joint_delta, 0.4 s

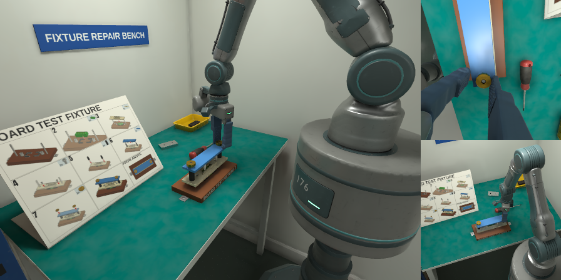R joints 49 34 127 0 19 116, 314 -321 108, 1 -1 -100, 27 -96 1, 41. Torso joints 258. Base. Camera 589 408 483, -29 -85 -43, -95 32 0

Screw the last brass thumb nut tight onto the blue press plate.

R498454502500544492500 B500500500
